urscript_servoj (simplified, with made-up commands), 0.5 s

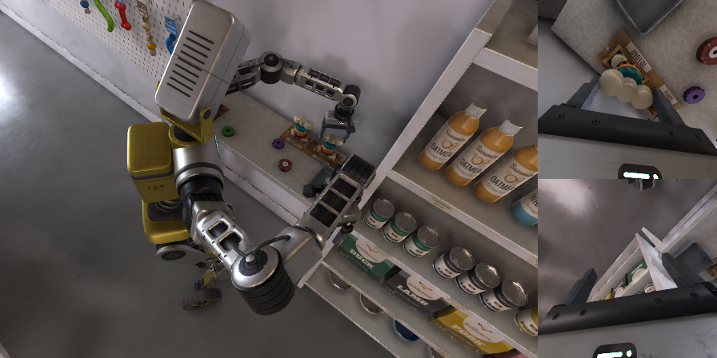R joints -19 127 38 109 -53 90 -142, 365 -289 260, 0 0 -100, 0 100 0, 110. L joints 102 12 -110 51 110 -85 109, 583 110 110, 0 0 -100, -96 30 0, 86. Torso joints 369. Base. Camera 53 -572 925, 23 53 -81, 96 -25 11
right: servoj([-0.3359, 2.2164, 0.6588, 1.9060, -0.9240, 1.5732, -2.4836])
right: rq_move(0)
left: servoj([1.7862, 0.2026, -1.9190, 0.8854, 1.9257, -1.4790, 1.8998])
left: rq_move(57)
set_torso([0.369])
set_base([0.000, 0.000, 0.0000])

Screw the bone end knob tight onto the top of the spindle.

left: servoj([1.7799, 0.2055, -1.9018, 0.8867, 1.9094, -1.4860, 1.6164])
left: rq_move(71)
set_base([0.000, 0.000, -0.0003])
